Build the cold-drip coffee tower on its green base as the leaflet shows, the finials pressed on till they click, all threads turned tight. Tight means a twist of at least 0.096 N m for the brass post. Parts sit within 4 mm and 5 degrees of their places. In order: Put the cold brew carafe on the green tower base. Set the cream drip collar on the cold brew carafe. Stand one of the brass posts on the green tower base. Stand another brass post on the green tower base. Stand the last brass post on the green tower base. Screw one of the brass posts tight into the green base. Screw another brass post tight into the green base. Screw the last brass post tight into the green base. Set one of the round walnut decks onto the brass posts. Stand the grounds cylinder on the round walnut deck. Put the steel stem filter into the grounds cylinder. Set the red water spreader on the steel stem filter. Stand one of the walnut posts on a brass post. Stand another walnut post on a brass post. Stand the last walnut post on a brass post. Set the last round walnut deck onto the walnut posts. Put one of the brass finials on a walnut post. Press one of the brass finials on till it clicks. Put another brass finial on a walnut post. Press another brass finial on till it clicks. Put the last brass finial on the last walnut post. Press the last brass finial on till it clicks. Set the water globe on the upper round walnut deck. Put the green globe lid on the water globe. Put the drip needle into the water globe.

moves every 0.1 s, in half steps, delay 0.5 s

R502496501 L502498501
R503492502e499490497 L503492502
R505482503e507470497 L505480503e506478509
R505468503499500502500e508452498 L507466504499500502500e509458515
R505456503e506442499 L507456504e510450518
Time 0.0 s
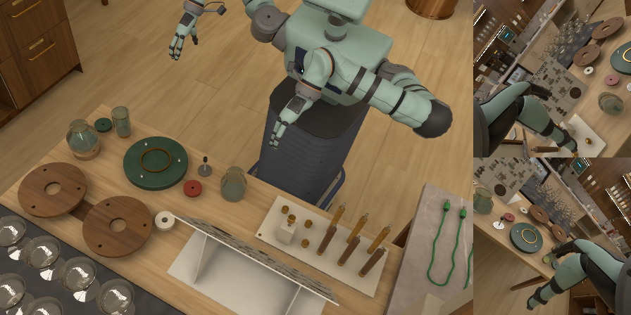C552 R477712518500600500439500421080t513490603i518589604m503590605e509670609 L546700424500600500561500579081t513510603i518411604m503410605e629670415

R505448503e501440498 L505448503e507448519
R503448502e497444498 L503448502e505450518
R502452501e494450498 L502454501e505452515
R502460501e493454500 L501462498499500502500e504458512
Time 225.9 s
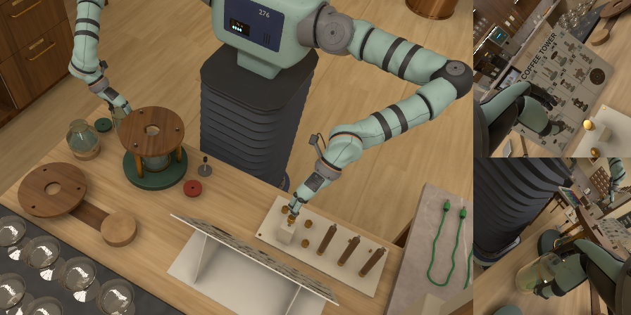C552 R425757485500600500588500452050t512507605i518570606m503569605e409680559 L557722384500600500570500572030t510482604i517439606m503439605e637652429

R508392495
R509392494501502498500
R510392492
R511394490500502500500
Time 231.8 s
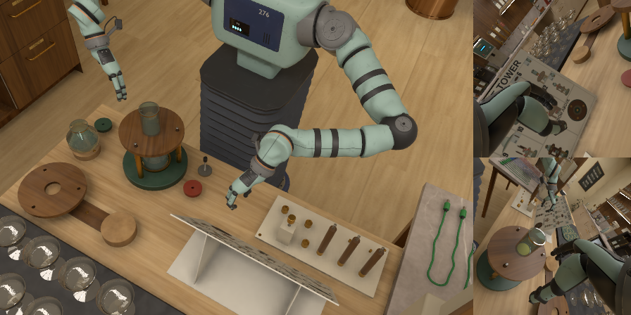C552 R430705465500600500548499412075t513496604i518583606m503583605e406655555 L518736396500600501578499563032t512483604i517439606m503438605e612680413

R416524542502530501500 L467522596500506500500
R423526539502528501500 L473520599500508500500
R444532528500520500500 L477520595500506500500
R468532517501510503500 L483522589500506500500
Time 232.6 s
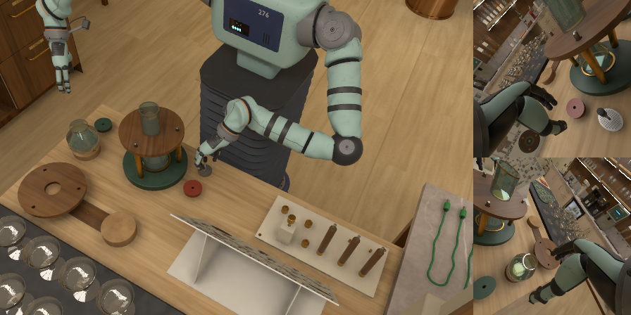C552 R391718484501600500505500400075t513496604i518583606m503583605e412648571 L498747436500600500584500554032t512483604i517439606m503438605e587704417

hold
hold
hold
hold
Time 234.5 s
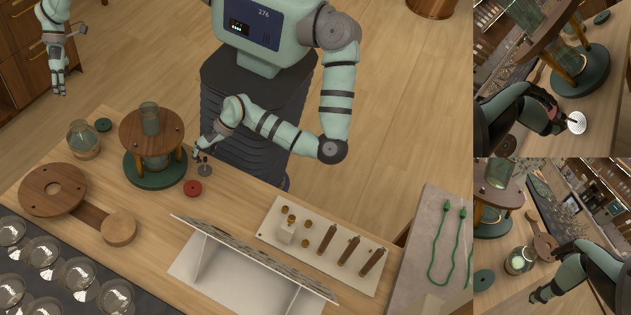C552 R389723485500600500502500400075t513496604i518583606m503583605e411650570 L496759449500600500586500552032t512483604i517439606m503438605e582714425

hold
Lt500494501i501503501m500503501
hold
Lt500494501m500504501
Lt501492500i500504500m500504501
Lt501491499i500504500m500504500
Lt501493499i500505500m500505500
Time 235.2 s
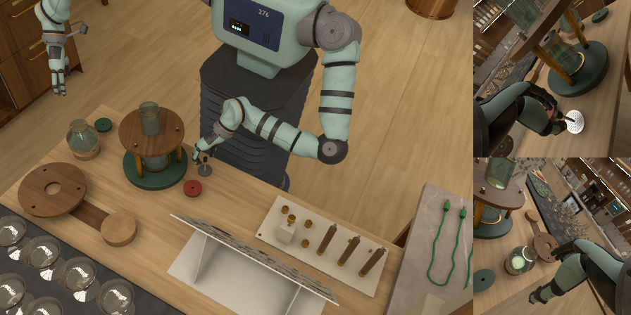C552 R389722485500600500502500400075t513496604i518583606m503583605e411650570 L496761449500600500586500551032t512483604i517439606m503438605e582714425

Li500505499m500505499
Li500506499m500505499
Li499506499m500506499
Lt500499500
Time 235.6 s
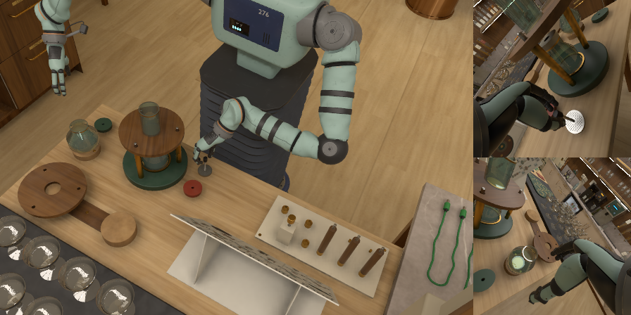C552 R389722485500600500502500400075t513496604i518583606m503583605e411650570 L496761449500600500586500551022t513477605i518442607m503442607e582714425

Lt500497499i499506498m500506498
Lt500495499i499507498m500507497
L503492499t500492498i500507498m501507497
L502468501t500490497i500506498m501506497
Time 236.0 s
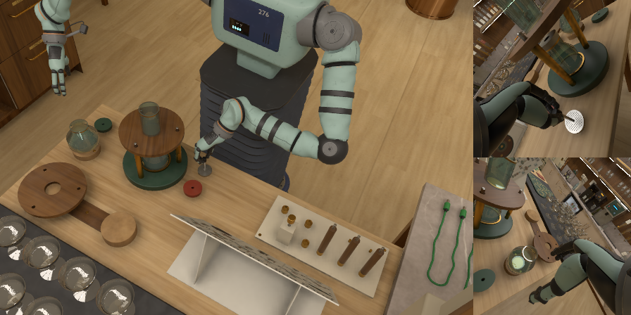C552 R389722485500600500502500400075t513496604i518583606m503583605e411650570 L496761449500600500586500551010t514470605i518448606m503448606e582714425

L500440500t499488497i501505498m501504497
L497416501i500502499m501503498e479480482
L496402502e469474478
L494398501e464470479
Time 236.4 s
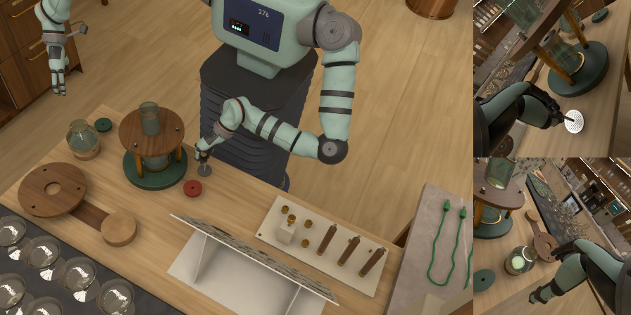C552 R389722485500600500502500400075t513496604i518583606m503583605e411650570 L496761449500600500586500551007t514472605i517452605m503452606e582714425

L494396501e457466478
L495396504e451458476
L493398503e449446472
L489398502
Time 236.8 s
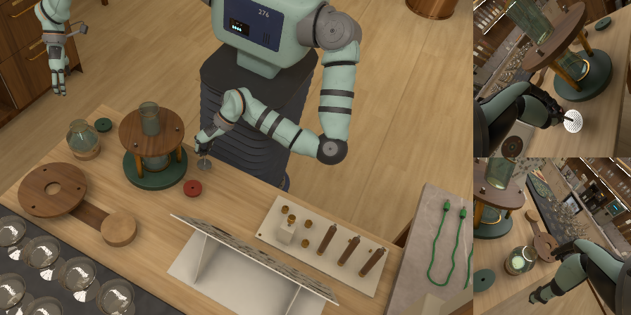C552 R389722485500600500502500400075t513496604i518583606m503583605e411650570 L495749449500600500586500551006t513471605i519453605m504452605e580711423

L482400503
L466408505
L448416507e428422494
L438418508e429430504
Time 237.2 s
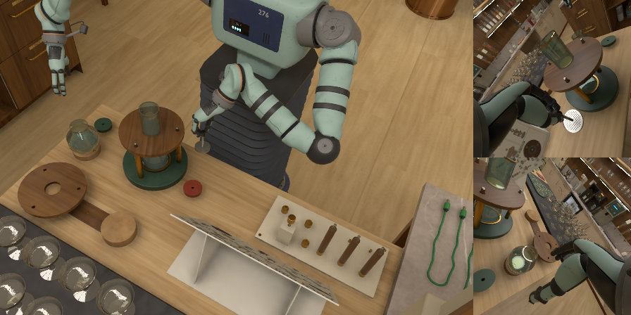C552 R389723485500600500502500400075t513496604i518583606m503583605e411650570 L494727449500600500586500551007t513470605i518452606m505451606e572704417

L435422508e432438514
L432440509499498502500e433456524
L430458510e437478531
L424480508
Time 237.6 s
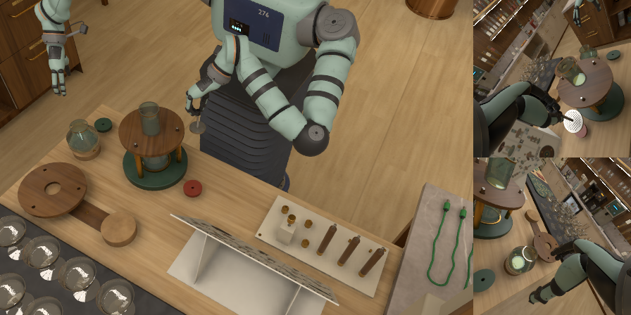C552 R389722485500600500502500400075t513496604i518583606m503583605e411650570 L489706450500600500586500551007t513470605i518452606m505450606e559687412

L422498507e447500538
L442516508e468496524
L466524505e486496510
L488516500e496500502
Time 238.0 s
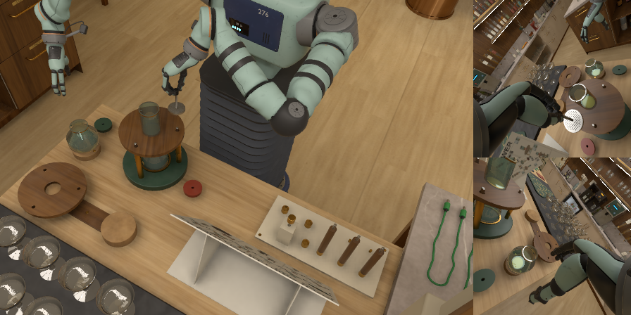C552 R388722485500600500502500400075t513496604i518583606m503583605e411650571 L473690452501600500586499552007t513470605i518452606m505450606e543673414

L501504498
hold
hold
L504508500506500499500
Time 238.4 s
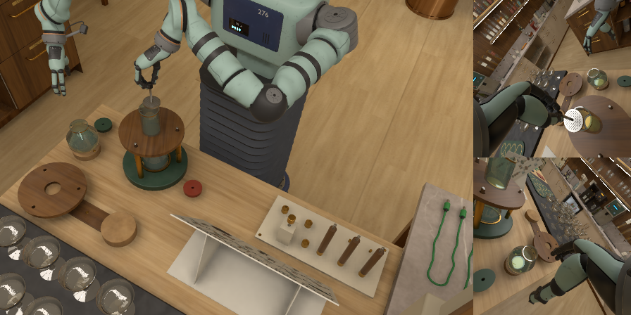C552 R388723485500600500502500400075t513496604i518583606m503583605e411650570 L457690454501600500586499552007t513470605i518452606m505450606e532670422

L504514500509500496500
L503508499507500497500
hold
hold
